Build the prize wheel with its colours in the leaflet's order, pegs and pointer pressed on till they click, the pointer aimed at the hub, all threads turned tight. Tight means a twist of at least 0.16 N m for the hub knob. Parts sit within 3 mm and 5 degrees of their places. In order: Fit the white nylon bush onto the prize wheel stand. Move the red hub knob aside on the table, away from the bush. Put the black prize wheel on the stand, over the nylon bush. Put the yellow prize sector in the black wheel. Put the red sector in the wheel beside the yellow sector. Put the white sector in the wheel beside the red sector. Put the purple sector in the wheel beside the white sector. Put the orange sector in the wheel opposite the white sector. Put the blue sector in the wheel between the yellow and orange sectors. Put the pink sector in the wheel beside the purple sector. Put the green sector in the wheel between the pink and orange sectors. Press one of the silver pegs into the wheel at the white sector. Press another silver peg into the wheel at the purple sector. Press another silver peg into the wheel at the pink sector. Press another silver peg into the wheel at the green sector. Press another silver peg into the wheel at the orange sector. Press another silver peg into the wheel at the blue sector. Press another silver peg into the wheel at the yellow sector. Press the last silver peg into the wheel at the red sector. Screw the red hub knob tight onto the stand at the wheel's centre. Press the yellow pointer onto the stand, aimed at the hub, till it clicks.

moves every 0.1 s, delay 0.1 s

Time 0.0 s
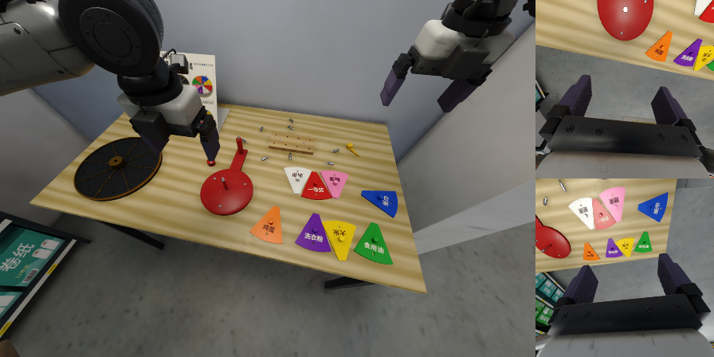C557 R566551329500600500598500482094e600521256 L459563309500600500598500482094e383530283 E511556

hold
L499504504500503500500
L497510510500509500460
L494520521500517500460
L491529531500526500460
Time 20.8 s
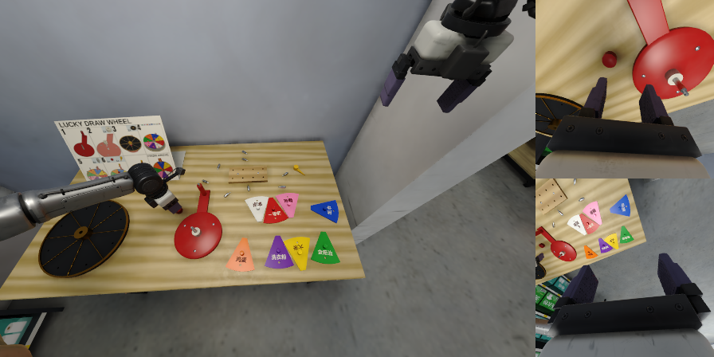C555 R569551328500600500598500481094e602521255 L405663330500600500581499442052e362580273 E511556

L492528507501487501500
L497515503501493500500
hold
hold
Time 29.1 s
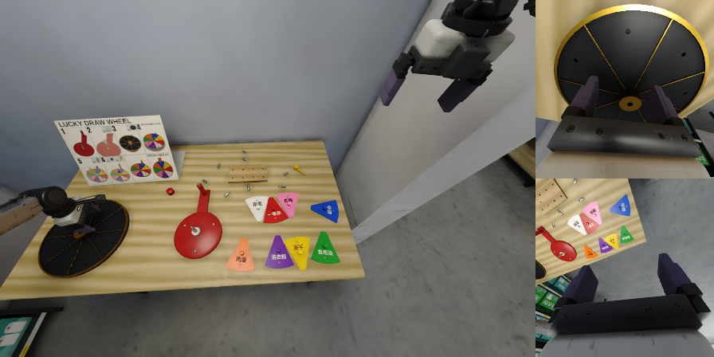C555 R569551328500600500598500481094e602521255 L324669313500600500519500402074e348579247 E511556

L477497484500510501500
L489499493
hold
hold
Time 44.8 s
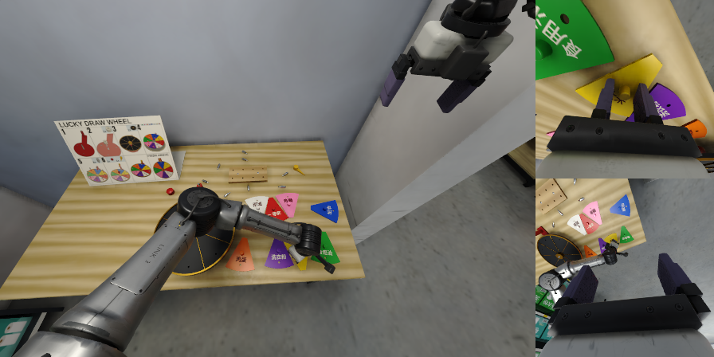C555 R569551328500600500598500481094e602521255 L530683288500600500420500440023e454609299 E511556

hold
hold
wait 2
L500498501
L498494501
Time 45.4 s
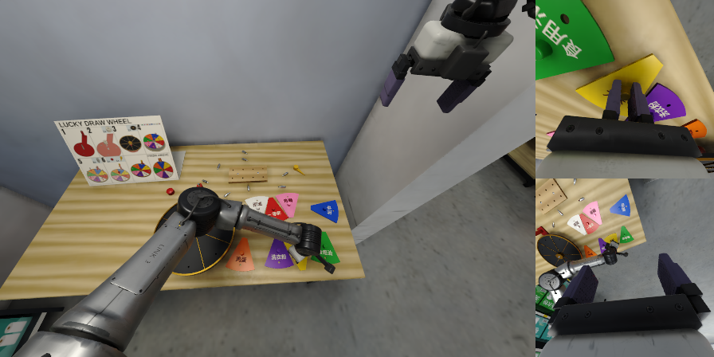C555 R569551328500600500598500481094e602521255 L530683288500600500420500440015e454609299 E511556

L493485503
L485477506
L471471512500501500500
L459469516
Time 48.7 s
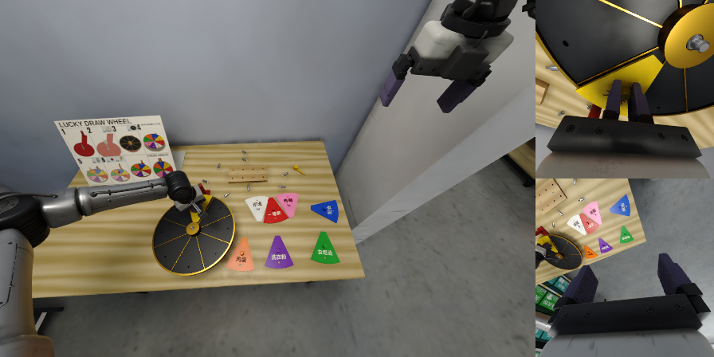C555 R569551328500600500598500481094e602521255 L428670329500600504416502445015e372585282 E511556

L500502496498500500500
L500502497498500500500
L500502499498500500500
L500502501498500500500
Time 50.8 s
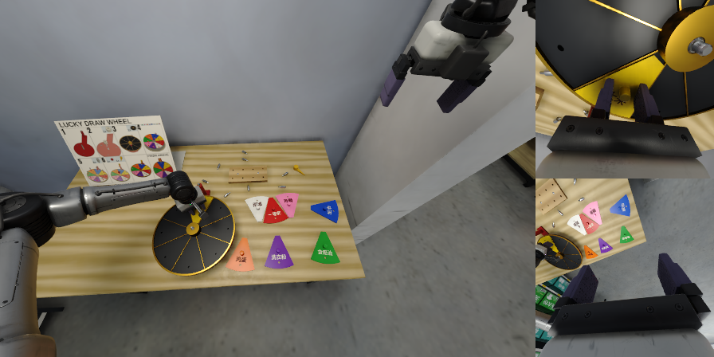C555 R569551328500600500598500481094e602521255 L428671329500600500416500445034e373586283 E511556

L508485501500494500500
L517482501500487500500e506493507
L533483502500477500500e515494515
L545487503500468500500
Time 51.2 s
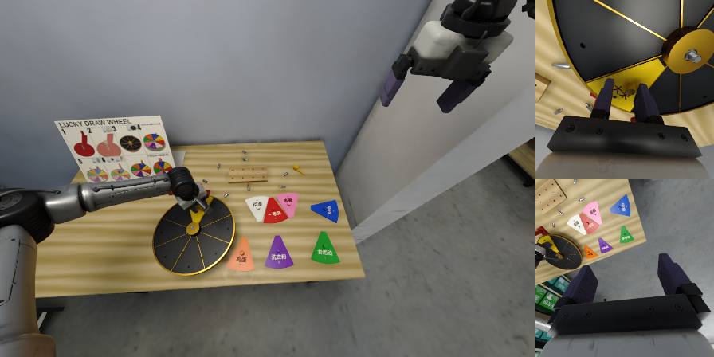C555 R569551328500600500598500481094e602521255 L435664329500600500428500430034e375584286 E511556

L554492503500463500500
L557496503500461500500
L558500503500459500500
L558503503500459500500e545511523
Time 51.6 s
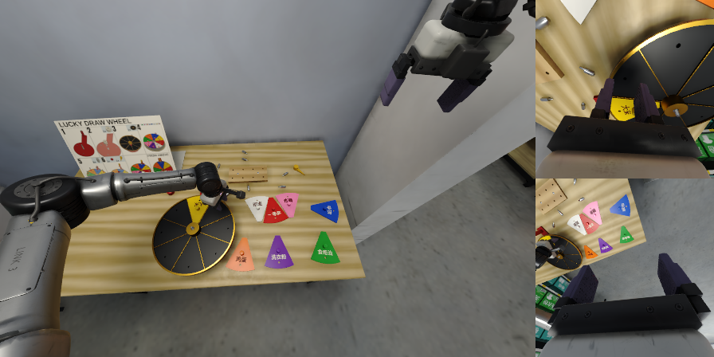C555 R569551328500600500598500481094e602521255 L459662331500600500477500403034e391587296 E511556

L558507503500459500500e547512520
L558508504500459499500e549514517
L557511503500459499500
L556514503500460500500
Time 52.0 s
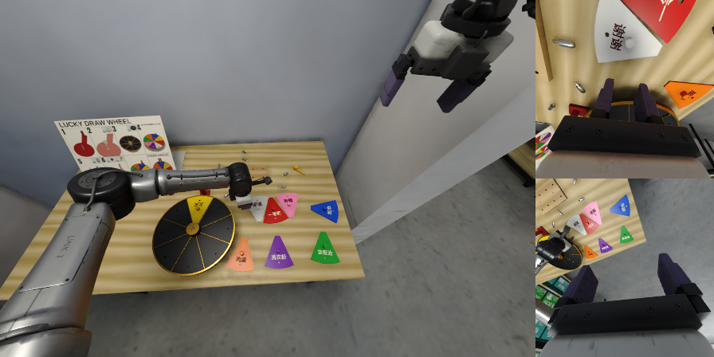C555 R569551328500600500598500481094e602521255 L484665332500600499536499407034e411594304 E511556

L552516503501462500500
L547518502501464500500
L535515502500472500500
L522512501500482500500e524507499
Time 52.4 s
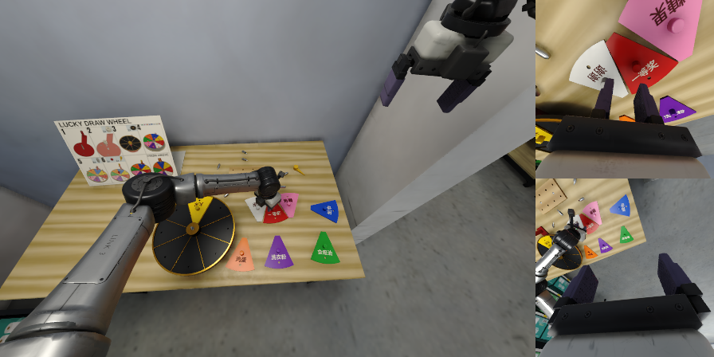C555 R569551328500600500598500481094e602521255 L504672333500600499577500436034e431601304 E511556

L509506501501491500500
L502502501
L500500500
hold
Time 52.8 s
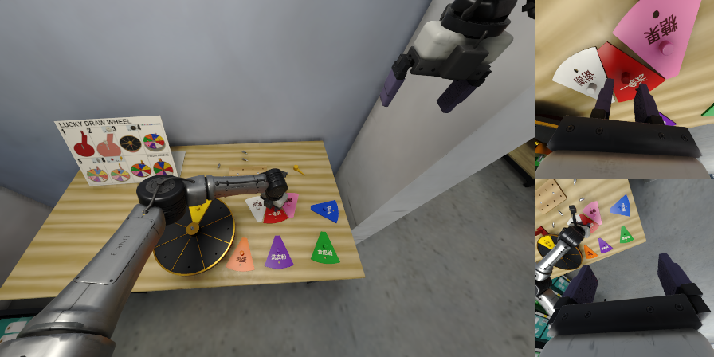C555 R569551328500600500598500481094e602521255 L506674333500600500582500443034e434602304 E511556

hold
hold
L500504500
L501509501500499500500
L501516500
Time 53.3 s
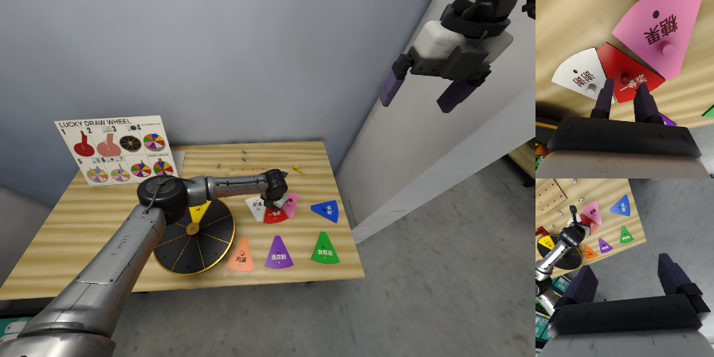C555 R569551328500600500598500481094e602521255 L506676333500600500582500443034e435603304 E511556

L501519501500499500500
L501517501
L501512501
L500506500
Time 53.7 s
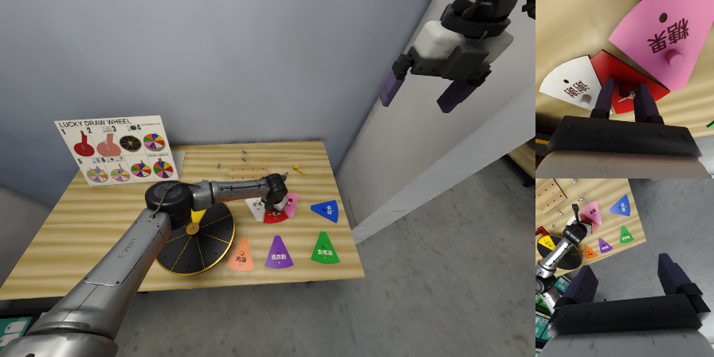C555 R569551328500600500598500481094e602521255 L507682333500600500583500444034e437607302 E511556

hold
hold
L500500500500499500476
hold
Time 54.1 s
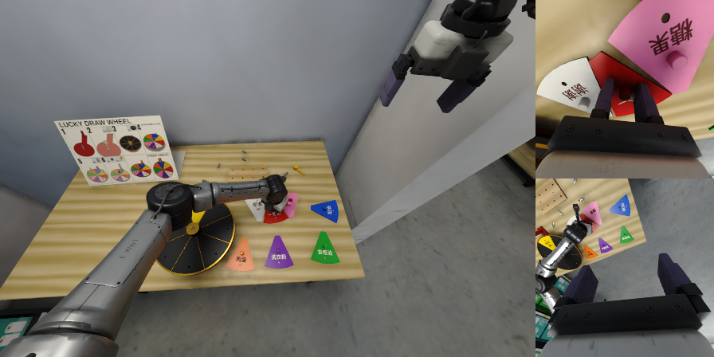C555 R569551328500600500598500481094e602521255 L507683333500600500583500444034e437607302 E511556

hold
hold
hold
hold
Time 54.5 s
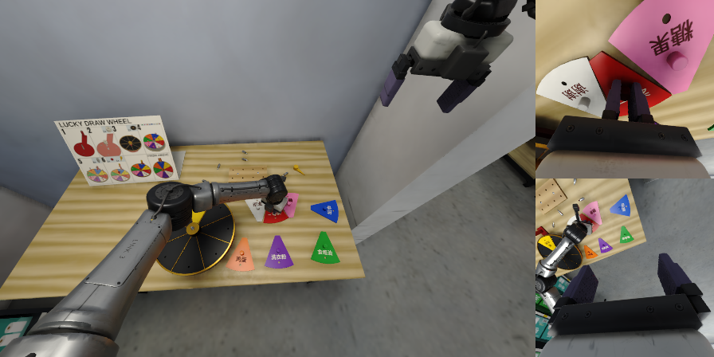C555 R569551328500600500598500481094e602521255 L506683333500600500583501444015e437607302 E511556

hold
L500500500500500499495
L500500500500500499504
L500500500
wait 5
L500497500
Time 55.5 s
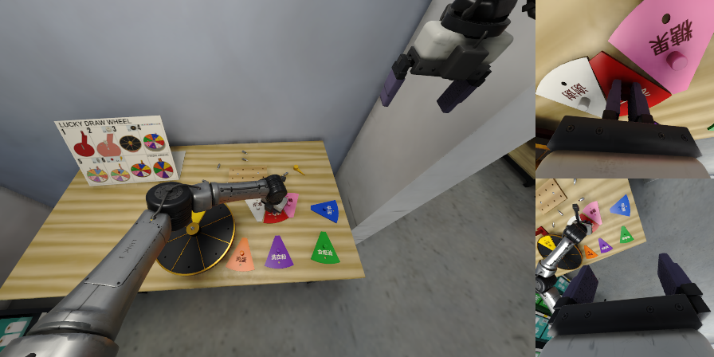C555 R569551328500600500598500481094e602521255 L507683333500600500583500444015e437607302 E511556

L500494500500499500500
L495487500500494500500
L489482499500487500500
L479478497500477500500e474488504
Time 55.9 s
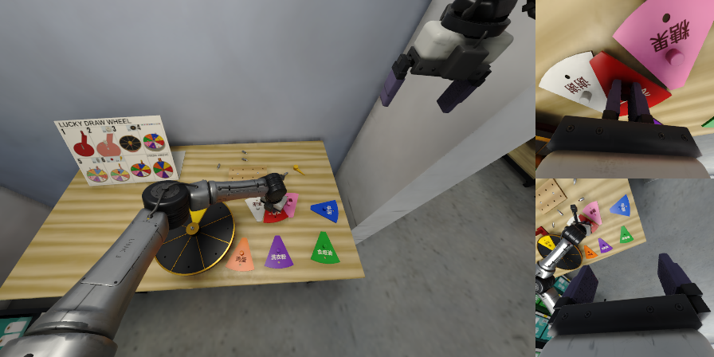C555 R569551328500600500598500481094e602521255 L504678333500600500588500452015e433605303 E511556

L472476495499468500500
L465477495499462500500
L462479494499459500500
L460482493500459500500
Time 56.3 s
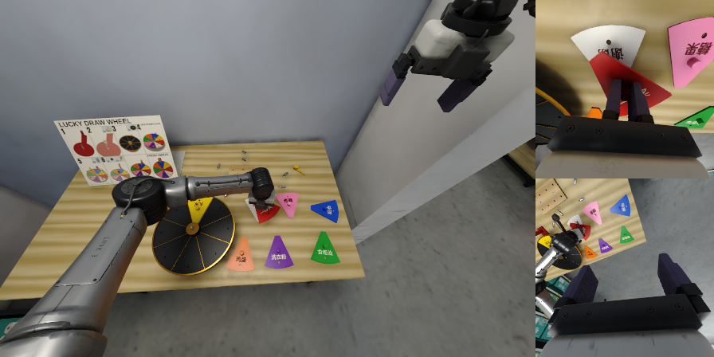C555 R569551328500600500598500481094e602521255 L491668331501600500600499503015e417601302 E511556

L459484493500459501500e458492490
L459486494499459500500e461492489
L459488494499459500500e461494486
L458490493500459500500e461496483
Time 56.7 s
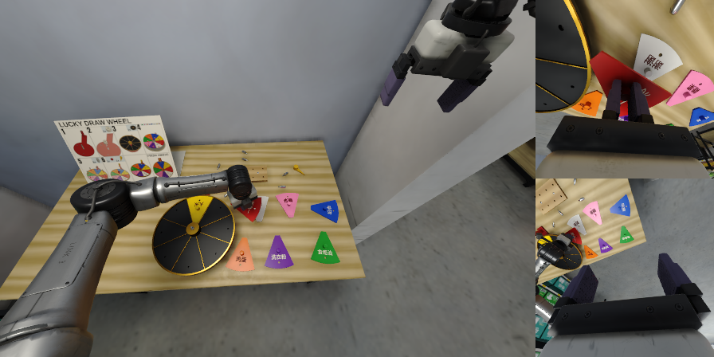C555 R569551328500600500598500481094e602521255 L473662328500600500580500560015e399598298 E511556

L457492492500458500500e462496481
L457494493500458500500e463496479
L458497493500460501500e466495479
L461502494499463501500
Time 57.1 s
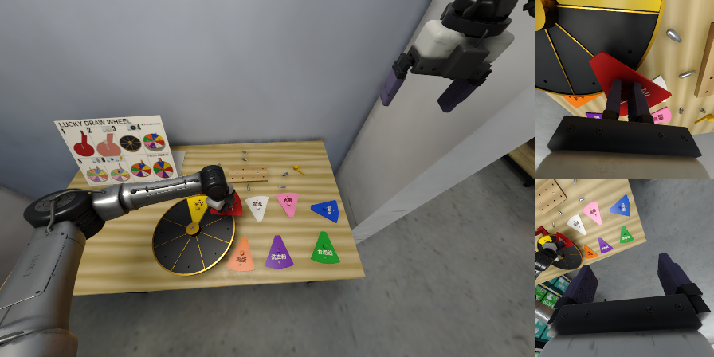C555 R569551328500600500598500481094e602521255 L455659325500600501532499595015e384596289 E511556

L466507494499467500500
L477509496500477500500
L487508498501487500500
L495505499500494500500
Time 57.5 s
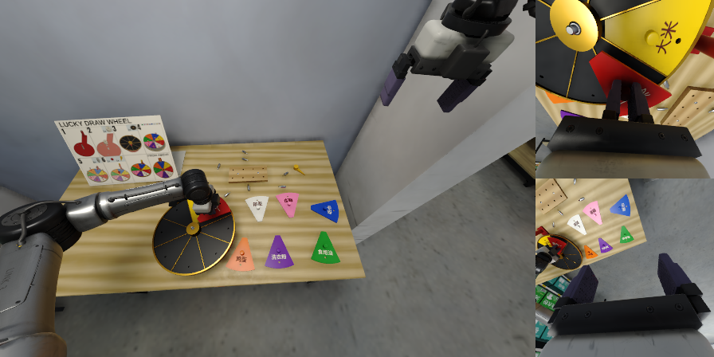C555 R569551328500600500598500481094e602521255 L444662323500600500497500600015e376597283 E511556

hold
hold
hold
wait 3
L501506502502500498500
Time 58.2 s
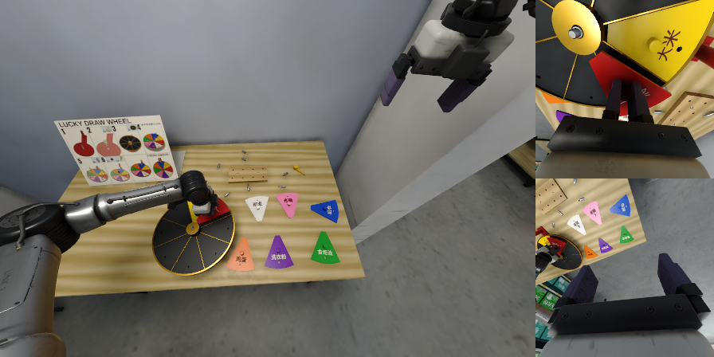C555 R569551328500600500598500481094e602521255 L444663323500600500495500600015e376597283 E511556

L502512502504500496500
L502516501504500497500
L501515500
L500510499500500500500
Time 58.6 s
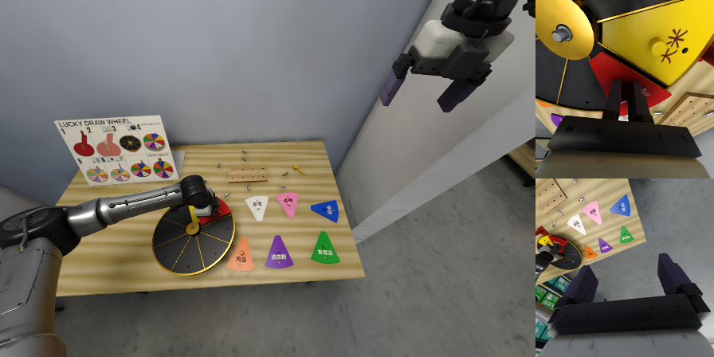C555 R569551328500600500598500481094e602521255 L445669324503600504495496600015e376600281 E511556

L498505498499500501500
L497502498498500502500
L498502498498500502500
L500501500498500501500
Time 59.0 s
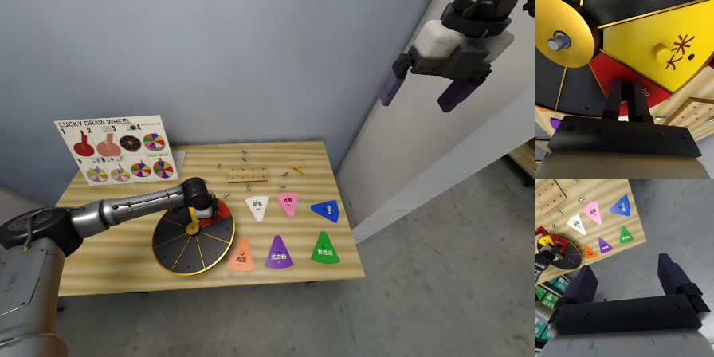C555 R569551328500600500598500481094e602521255 L444670323501600502495498600015e376600282 E511556

L501501501499500501500
L501501501499500501500
L501501501
hold
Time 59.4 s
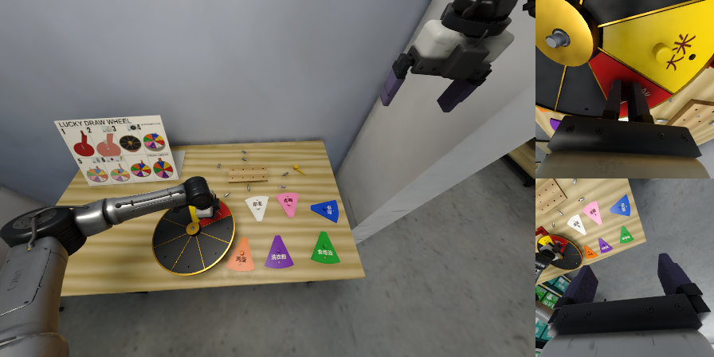C555 R569551328500600500598500481094e602521255 L444671323500600500495500600015e378601282 E511556

L500501501500500500519
hold
L500500500
hold
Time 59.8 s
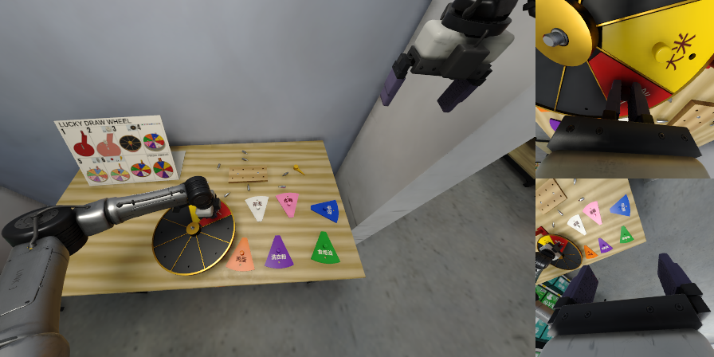C555 R569551328500600500598500481094e602521255 L444671323500600500495500600019e378601283 E511556

hold
hold
hold
hold
L500497500
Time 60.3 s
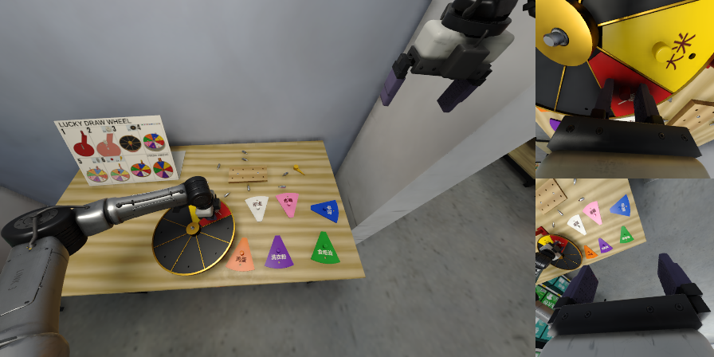C555 R569551328500600500598500481094e602521255 L444671323500600500495500600034e378601283 E511556

L502492500
L509488503500501500500
L519486506500502500500
L536490509500504500500e525500520
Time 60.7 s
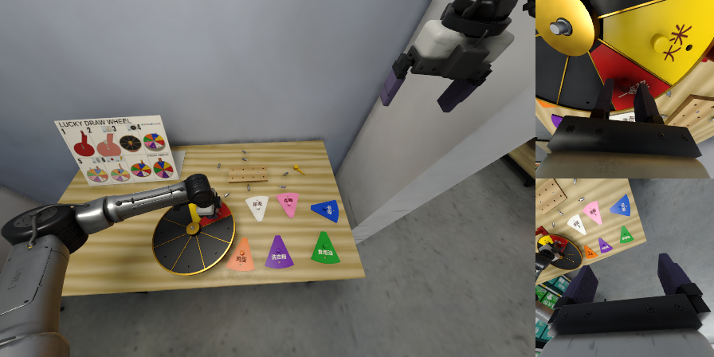C555 R569551328500600500598500481094e602521255 L448667324500600500496500600034e380600285 E511556

L550496512500506500500
L558503515500506500500
L561509515500506500500
L559514514500507500500
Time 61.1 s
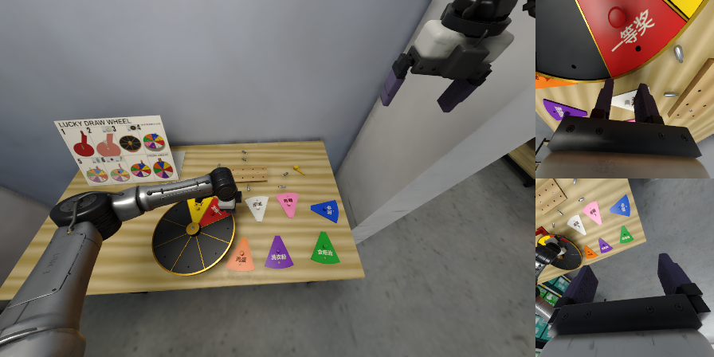C555 R569551328500600500598500481094e602521255 L471667330500600500505500600034e399604295 E511556

L553516513500506500500e553510516
L539515510501505500500e540506510
L525511507501503499500
L511506503
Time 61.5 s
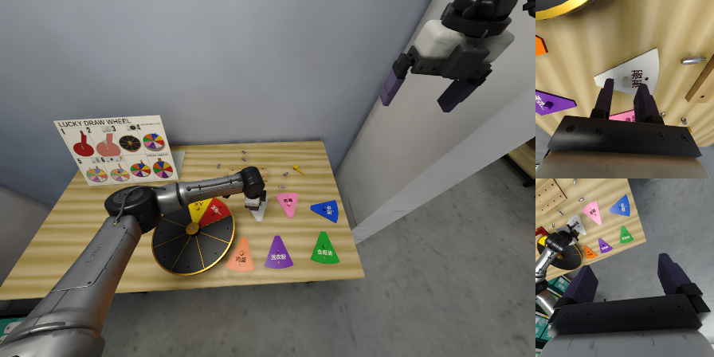C555 R569551328500600500598500481094e602521255 L489673334500600500512500599034e417608300 E511556

hold
hold
hold
hold
L500504500
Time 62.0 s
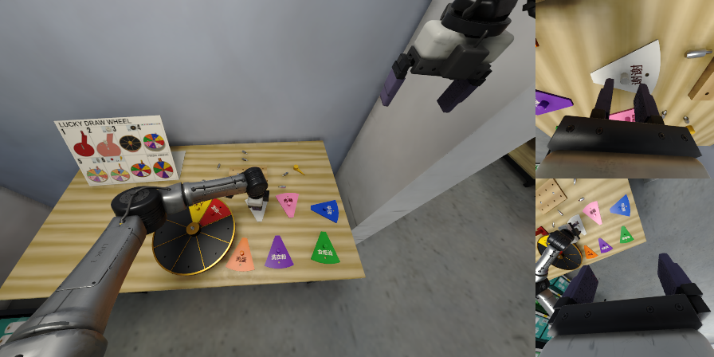C555 R569551328500600500598500481094e602521255 L490674335500600500512500599034e418608300 E511556

L500509500
L500516500
L500519500
L500517500
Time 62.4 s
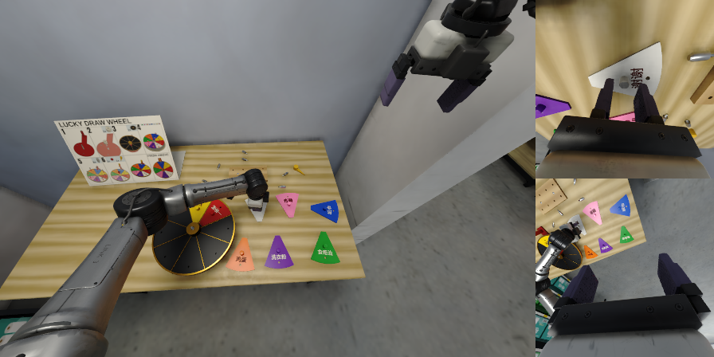C555 R569551328500600500598500481094e602521255 L489679335500600500512500599034e419611299 E511556

L499512500
L499506500
hold
hold
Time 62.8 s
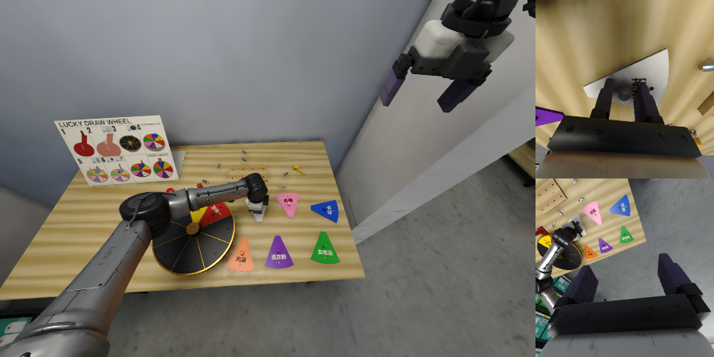C555 R569551328500600500598500481094e602521255 L489683335500600500512500599034e420613298 E511556

L500500500500500501476
hold
L500500500500500500500
hold
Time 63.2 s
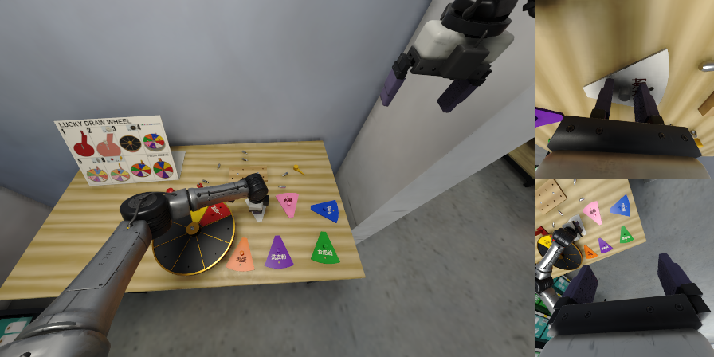C555 R569551328500600500598500481094e602521255 L489683335500600500512500599034e420613298 E511556

hold
hold
hold
hold
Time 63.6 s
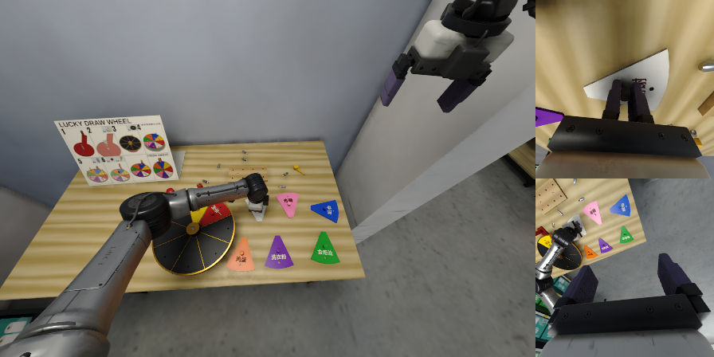C555 R569551328500600500598500481094e602521255 L489683335500600500512500599015e420613298 E511556

hold
L500500500500500500495
L500500500500500500504
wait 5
L500498500
L500494500
L498488499500504500500
L494484497500510500500
L488479492500519500500e481484503
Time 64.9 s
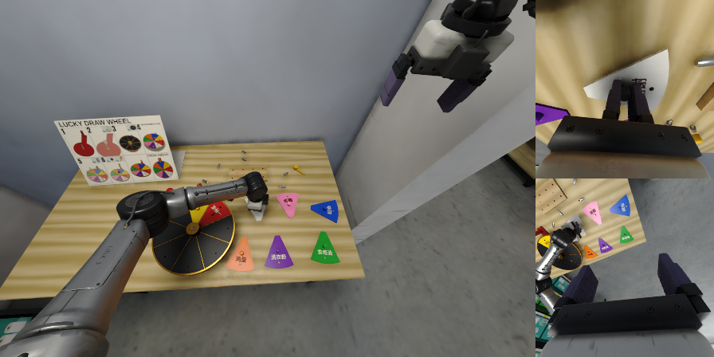C555 R569551328500600500598500481094e602521255 L488678334500600500519500598015e418611299 E511556

L482476488500526500500
L477475484499532500500
L473476481499536500500
L471479479500538500500
